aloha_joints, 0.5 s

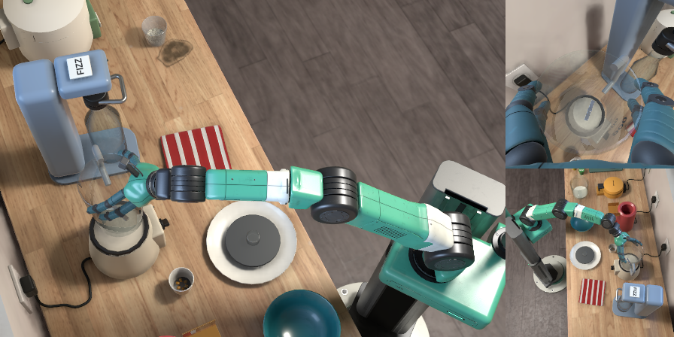R joints 63 46 44 157 -44 -59, 355 -732 336, 8 -76 -64, -99 -10 0, 126, tips 19 -78 144, 18 74 145, -18 69 147, -18 -73 146. Torso joints 969. Camera 873 -166 1870, -41 -18 -89, -46 89 3
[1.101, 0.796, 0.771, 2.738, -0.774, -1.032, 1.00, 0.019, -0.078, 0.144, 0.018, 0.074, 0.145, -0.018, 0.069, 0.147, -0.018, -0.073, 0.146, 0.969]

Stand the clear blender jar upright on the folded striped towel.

[1.216, 0.610, 1.143, 2.615, -0.618, -0.869, 0.96, 0.019, -0.053, 0.151, 0.018, 0.035, 0.153, -0.018, 0.026, 0.150, -0.018, -0.034, 0.152, 0.969]
